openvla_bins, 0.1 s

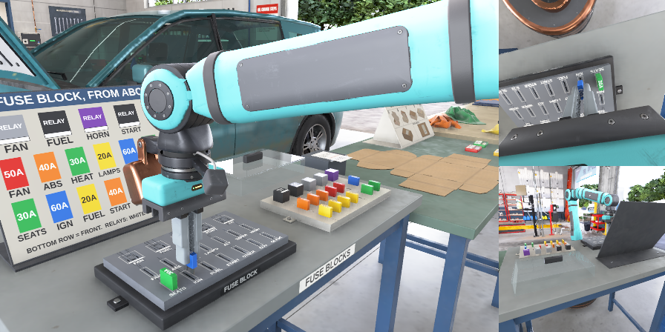R -89 125 568, -1 96 29, -68 20 -71, 8. Camera 354, 1 -96 -28

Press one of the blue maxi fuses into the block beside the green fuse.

128 130 129 128 128 128 0
